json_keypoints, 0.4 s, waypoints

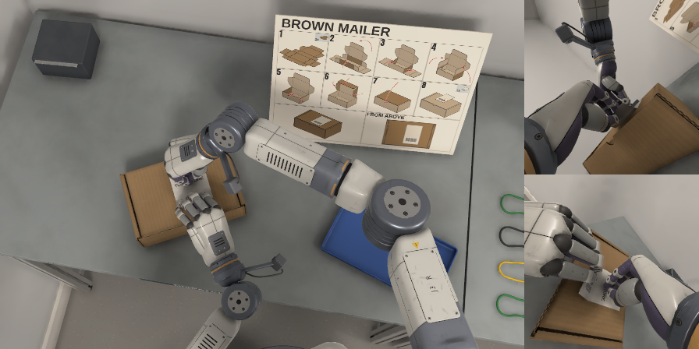R 512 237 89, 2 1 -100, -23 97 1, 0, tips 13 42 122, 22 50 125, 3 50 125, -13 51 122, -27 53 109. L 457 217 103, 67 57 -47, -52 -9 -85, 2, tips 17 -36 125, 21 -53 124, 4 -53 126, -12 -51 122, -28 -51 109. Camera 119 49 1245, 33 3 -94, 6 -100 -1
{"right": {"points": [509.4, 235.1, 208.9, 513.8, 226.9, 88.8, 509.3, 246.4, 89.0], "thumb": [13.2, 42.4, 122.1], "index": [22.4, 50.0, 125.1], "middle": [3.3, 49.8, 125.0], "ring": [-12.5, 51.1, 121.8], "little": [-27.4, 52.9, 109.5]}, "left": {"points": [376.9, 148.1, 159.4, 451.7, 216.0, 93.7, 463.2, 217.9, 112.4], "thumb": [16.9, -36.2, 124.8], "index": [21.2, -53.4, 124.1], "middle": [3.9, -53.1, 125.7], "ring": [-12.4, -50.9, 121.8], "little": [-27.6, -51.1, 109.2]}}

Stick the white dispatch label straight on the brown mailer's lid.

{"right": {"points": [509.9, 234.0, 201.6, 514.3, 224.6, 81.6, 509.7, 244.1, 81.6], "thumb": [13.6, 43.0, 122.1], "index": [23.0, 50.1, 125.6], "middle": [4.3, 49.8, 125.0], "ring": [-12.5, 51.7, 121.8], "little": [-27.0, 53.2, 109.4]}, "left": {"points": [378.4, 148.3, 162.6, 447.7, 215.2, 88.5, 468.3, 218.6, 120.7], "thumb": [13.9, -28.0, 123.9], "index": [21.3, -61.1, 124.9], "middle": [4.2, -62.6, 125.8], "ring": [-12.5, -61.9, 121.9], "little": [-27.2, -64.5, 108.8]}}
